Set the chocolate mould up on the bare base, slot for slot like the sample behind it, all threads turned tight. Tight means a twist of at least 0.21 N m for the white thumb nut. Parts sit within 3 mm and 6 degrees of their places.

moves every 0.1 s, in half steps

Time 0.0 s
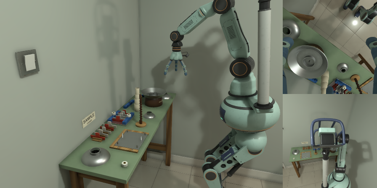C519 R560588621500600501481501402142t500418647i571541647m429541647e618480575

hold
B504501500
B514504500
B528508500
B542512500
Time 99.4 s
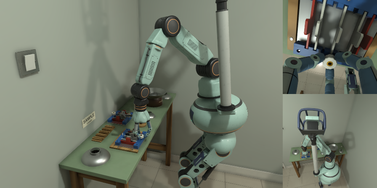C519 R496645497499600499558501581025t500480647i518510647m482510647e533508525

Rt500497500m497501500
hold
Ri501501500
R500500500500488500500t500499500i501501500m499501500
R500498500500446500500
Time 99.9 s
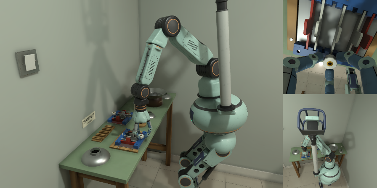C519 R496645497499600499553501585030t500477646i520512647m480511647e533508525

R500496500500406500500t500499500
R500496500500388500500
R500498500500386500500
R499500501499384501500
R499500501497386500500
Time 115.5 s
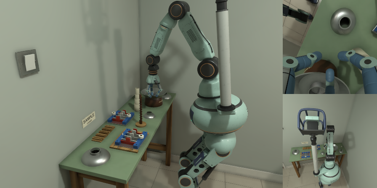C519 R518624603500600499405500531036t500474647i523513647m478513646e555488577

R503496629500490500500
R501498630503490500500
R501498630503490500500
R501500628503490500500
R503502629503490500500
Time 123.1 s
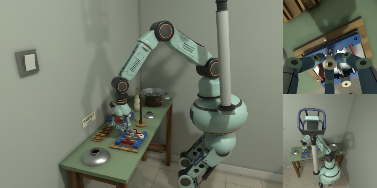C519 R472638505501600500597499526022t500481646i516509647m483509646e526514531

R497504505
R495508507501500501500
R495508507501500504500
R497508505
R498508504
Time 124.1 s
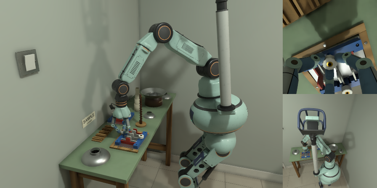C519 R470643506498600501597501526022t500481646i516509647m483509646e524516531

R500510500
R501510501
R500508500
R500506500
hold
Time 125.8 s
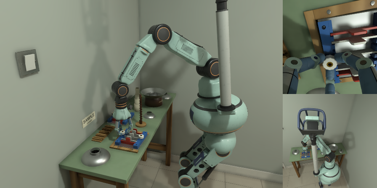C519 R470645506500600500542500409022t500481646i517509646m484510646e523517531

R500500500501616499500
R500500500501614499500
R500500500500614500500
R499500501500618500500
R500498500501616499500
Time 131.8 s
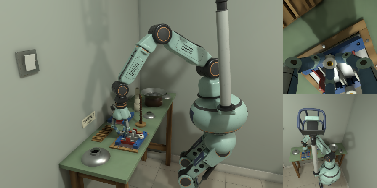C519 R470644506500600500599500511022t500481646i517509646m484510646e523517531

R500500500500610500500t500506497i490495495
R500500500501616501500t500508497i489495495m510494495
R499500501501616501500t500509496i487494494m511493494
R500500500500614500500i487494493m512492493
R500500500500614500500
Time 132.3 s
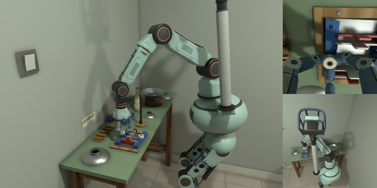C519 R470644506499600500559501419022t500481646i517509646m484510646e523517531

R500500500501616499500
R500500500501616499500
R500500500500616500500
R500500500500616500500
R500500500500616500500
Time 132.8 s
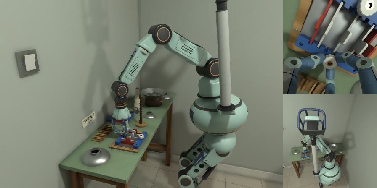C519 R470644506500600500455500410022t500481646i517509646m484510646e523518531

R500500500501616499500
R501500501501618499500
R500500500501616501500
R500500500501616501500
R500500500500614500500
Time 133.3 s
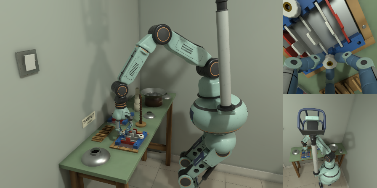C519 R470645506500600500400500497022t500481646i517509646m484510646e523518531

R500500500500616500500
R500500500500618500500
R500500500500616500500
R500500500501616499500
R500500500503616500500
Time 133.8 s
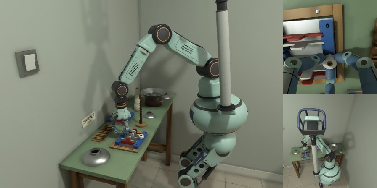C519 R470645506500600499451501587022t500481646i517509646m484510646e523518531

R500500500501616501500
R500500500500616500500
R500500500500616500500
R500500500503612500500t500508497i489496496m509494496
R500500500501596499500t500503499i496498499m504498499
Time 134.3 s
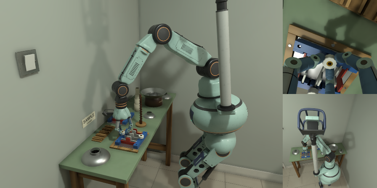C519 R470645506500600500554500584022t500481646i517509646m484509646e523517531

R500500500500568500500t500499500i501500500m499500500
R500500500500540500500t500497500i502501500m498501500
hold
hold
hold
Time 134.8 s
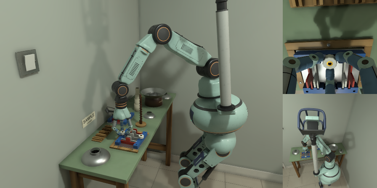C519 R470645506500600500578500562027t500478646i519510646m482511646e523517531

R500498500500452500500
R500494500500404500500
R500494500499384501500i501501500m499501500
R500498500499384501500
R500502500500386500500t500499500m499501500
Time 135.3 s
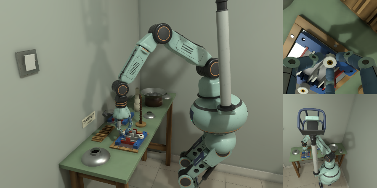C519 R470644506499600499511501599028t500478646i519511646m481511646e524517531

R500502500500386500500i501501500m499500500
R500500500499384499500m499500500
R500498500499384499500m499500500
R500500500499384501500
R500500500499386501500
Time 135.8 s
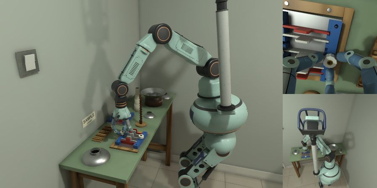C519 R470644506500600499418500557030t500477646i520512646m480512646e523517531

R500500500500384500500
R499500501500382500500
R500500500499386499500
R500500500499384499500
R500500500500386500500
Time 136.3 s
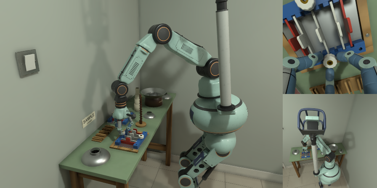C519 R470644506501600500411501454031t500477646i520512646m480512646e523517531

R500500500500384500500
R500500500500384500500
R500500500497382500500
R500500500497386500500
R500500500500386500500
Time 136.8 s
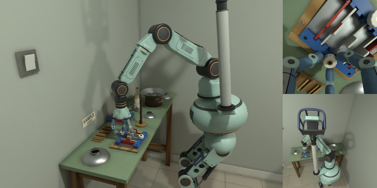C519 R470644506500600500499500400031t500477646i520512646m480512646e523517531

R500500500500386500500
R500500500500384500500
R500500500499386501500
R500500500499384501500
R500502500500384500500
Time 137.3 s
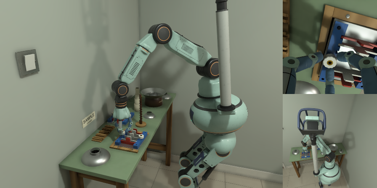C519 R470644506499600500588501452031t500477646i520512646m480512646e524517531

R500504500500388500500t500504500i496498500m504498500
R500504500500406500500
R500502500500434500500m504498500
R500502500500464500500t500499500i496498500m499500500
Rt500502500i497498499m503498499
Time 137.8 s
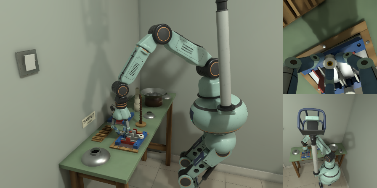C519 R470645506499600501597501523025t500479646i517511647m482510647e523517530

Rt500506498i493495496m509496496
Rt500508497i491494495m511494495
R500500500500508500500
R500500500500548500500m509495496
R500500500500592500500
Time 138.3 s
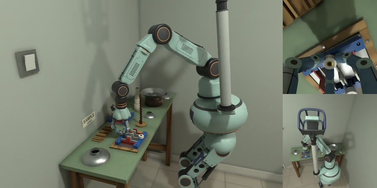C519 R470645506499600500600501510022t500481646i516509646m483510646e523517531

R500500500500612500500
R500500500500616500500t500508497i489495495m510493495
R500500500500616500500t500509496i488494494m512492494
R500500500501616499500i487494494
R500500500501616499500
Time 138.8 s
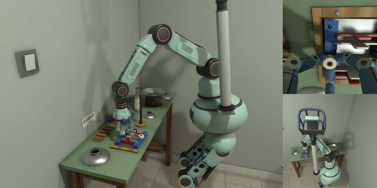C519 R470645506500600500556500417022t500481646i516510646m483510646e523518531

R500500500500614500500
R500500500501616501500
R500500500501616499500
R500500500501616499500
R500500500500616500500
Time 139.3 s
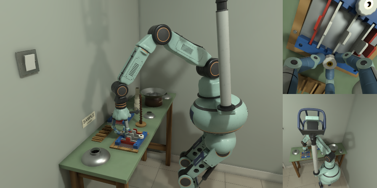C519 R470645506501600500453501412022t500481646i516510646m483509646e523518530

R500500500501616501500
R500500500500616500500
R500500500500614500500
R500500500501616499500
R500500500501616499500
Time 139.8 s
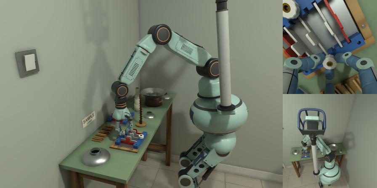C519 R470645506501600500400501499022t500481646i516510646m483509646e523518531

R500500500500616500500
R501500501501614501500
R501500501503616500500
R500500500501616499500
R500500500500616500500
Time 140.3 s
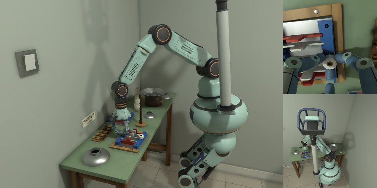C519 R470645506500600500453500588022t500481646i516510646m484509646e523518531

R500500500501616501500
R500500500501616501500
R500500500500616500500
R500500500500612500500t500507497i490496496m509494496
R500500500500592500500t500502499i497498499m503498499
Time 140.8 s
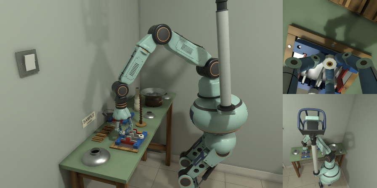C519 R470645506500600499554501584022t500481646i516510646m483509646e523517531

R500500500500568500500t500499500i501500500m499501500
R500500500501536499500t500497500i503501500m497502500
Ri502502500
R500500500500502500500
R500500500i501501500
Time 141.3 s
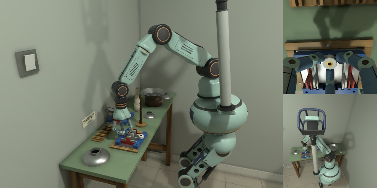C519 R470645506500600500578500562028t500478646i519511646m481511646e523518531

R500500500500492500500t500499500i501501500m499500500
R500498500500450500500i502501500
R500494500500408500500
R500496500499388501500i501500500
R500498500499386501500
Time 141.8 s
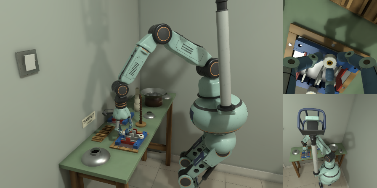C519 R470644506499600500533500595031t500477646i521512646m480512646e523517531

R500500500500384500500t500499500
R500500500500384500500
R500500500499384499500
R500500500499384499500
R500502500499386499500
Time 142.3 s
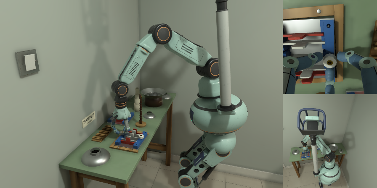C519 R470644506500600500431500573031t500476646i521512646m480512646e523517531

R500500500499386501500
R500500500499386501500
R500500500500384500500
R500500500500384500500
R500500500499384499500
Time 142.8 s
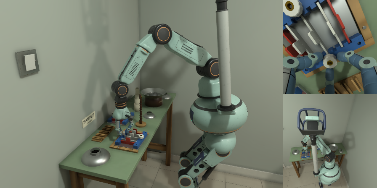C519 R470644506500600500404500474031t500476646i521512646m480512646e523517531

R500500500499384499500
R500500500500384500500
R500500500499384501500
R500500500499386501500
R500500500500384500500
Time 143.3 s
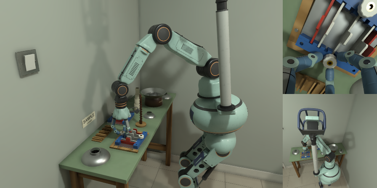C519 R470644506500600500478500402031t500476646i521512646m480512646e523517531

R500500500500384500500
R500500500500384500500
R500500500500386500500
R500500500500386500500
R500500500499384499500
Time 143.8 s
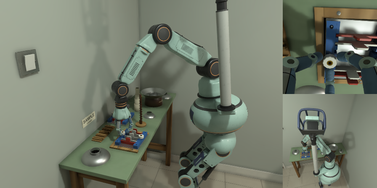C519 R470644506500600501576501435031t500476646i521512646m480512646e523517531

R500500500499384499500
R500502500499390501500t500504500i496498500m504498500
R500504500499408501500
R500504500500434500500i496498500m504498500
R500502500500464500500t500504500i496498500m502499500
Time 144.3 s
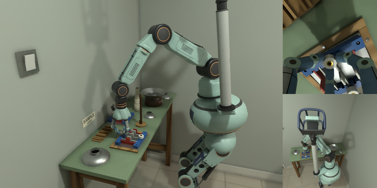C519 R470645506500600500598500519025t500479646i518511647m482510647e523518531

Rt500500501i499499499m502499499
Rt500504498i494496497m507497497
Rt500507497i491493495m511494495
R500500500500508500500m511495495
R500500500500548500500
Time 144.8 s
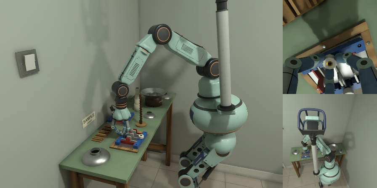C519 R470645506500600500598500522022t500480646i517510646m483509646e523517531

R499500501500592500500t500506497i492495496m509496496
R499500501500612500500t500507497i490495496m509494496
R500500500501616499500t500508497i489495495m510493495
R500500500501616499500t500509496i487494494m512492494
R500500500501616501500i487493493m513492493
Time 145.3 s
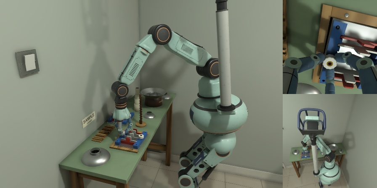C519 R470645506500600500572500431022t500481646i517509646m484510646e523518530

R500500500501614501500
R500500500501616499500
R499500501501618499500
R501500501500616500500
R501500501500616500500
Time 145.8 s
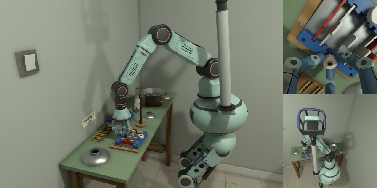C519 R470645506500600500473500404022t500481646i517509646m484510646e523518530

R501500501501616499500
R500500500501616499500
R500500500501616501500
R501500501501616501500i487494494m511491494
R500500500500614500500
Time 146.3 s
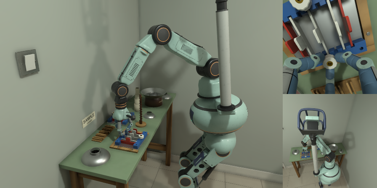C519 R470645506500600500402500479022t500481646i517509646m484510646e523518531

R500500500500614500500
R500500500500618500500
R500500500500616500500
R500500500501616499500
R500500500501616499500
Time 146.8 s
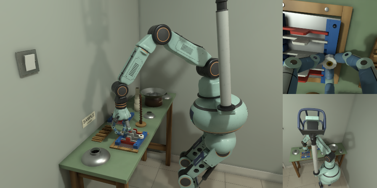C519 R470645506500600500435501576022t500480646i516509646m484509646e523518531

R500500500501616501500
R500500500501616501500
R500500500500616500500
R500500500500616500500
R500500500500612500500t500507497i491495496m510495496
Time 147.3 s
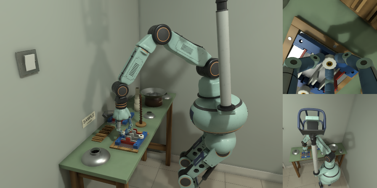C519 R470645506500600499536501593022t500480646i516509646m483508646e523518531

R499500499501594499500t500503499i497498499m503498499
R500500500501566499500t500499500i501501500m499500500
R500500500501536501500t500497500i503502500m497501500
hold
R500500500500502500500i501501500
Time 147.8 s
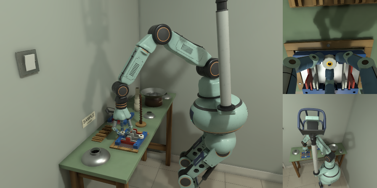C519 R470645506499600500578501562027t500478646i519511646m481510647e523518531

hold
R500500500500492500500i501500500m499501500
R500498500500450500500t500499500i501501500
R500496500500406500500
R500496500500388500500t500499501m499501500
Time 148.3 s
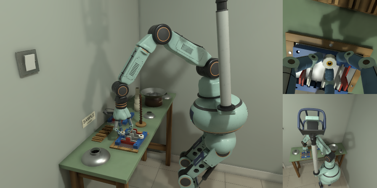C519 R470645506500600500552500586030t500477646i520512646m480511647e523517531

R500498500499382499500i501500501
R500500500499382499500
R500500500497382500500i501500500
R500500500499382501500
R500500500499384501500
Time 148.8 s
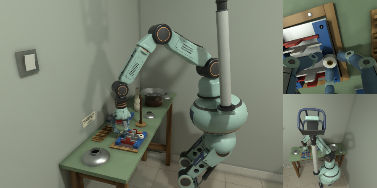C519 R470644506500600500446500584032t500476647i521512647m479512647e523517531

R500500500500382500500
R500500500500382500500
R500500500499382499500
R500500500499382499500
R500500500500382500500
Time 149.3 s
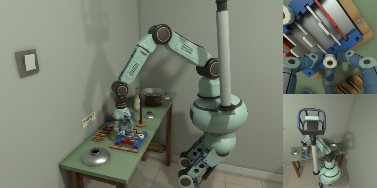C519 R470644506501600500400500490032t500476647i521512646m479512647e523517531

R500500500500382500500
R500500500499382499500
R500500500499380499500
R500500500499382501500
R500500500499382501500
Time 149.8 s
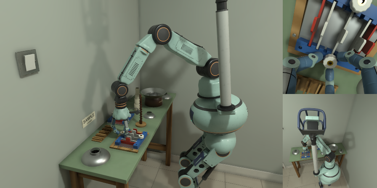C519 R470644506500600500465500406032t500476647i521512646m479512647e523517531

R500500500500384500500
R500500500500382500500
R499502499499382499500
R500502500499386499500t500506500i496498500m505498500
R500504500499408501500
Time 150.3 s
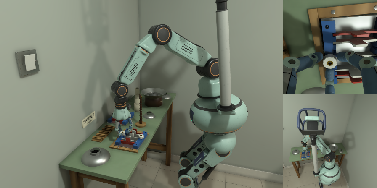C519 R470645506501600500566500425031t500477647i520512646m480511647e523518530

R500504500499432501500t500506500m505498500
R500502500500464500500t500501499i496498500m502499500
Rt500507497i494496497m508496496
Rt500516492i482489490m520489489
R500502500500500500500t500524487i473484481m529484480
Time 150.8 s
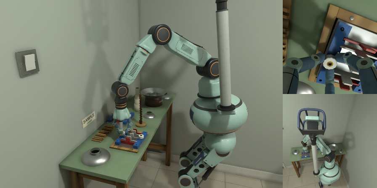C519 R470645506500600500586500450022t500481647i517510646m483510646e523518530

R500500500t500525486i472484480m529483479
R500500500500508500500
R500500500500550500500i473484480m529483479
R500498500500594500500i472483480
R500498500501616501500t500525486m528482479
